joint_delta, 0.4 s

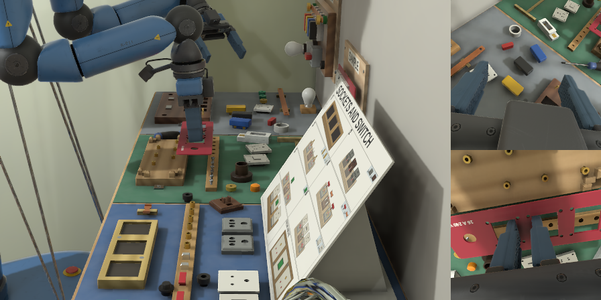R joints -14 -3 109 -2 -101 13, 427 -137 64, 9 0 -100, 0 100 0, 18. L joints 30 0 105 56 -97 -76, 485 239 152, 44 -69 -57, -85 -53 0, 94. Torso joints 623. Base. Camera 483 -1483 510, 0 94 -34, 100 0 1

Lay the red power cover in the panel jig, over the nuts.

R487399568499529514491 L499501498499501500500 B500500500
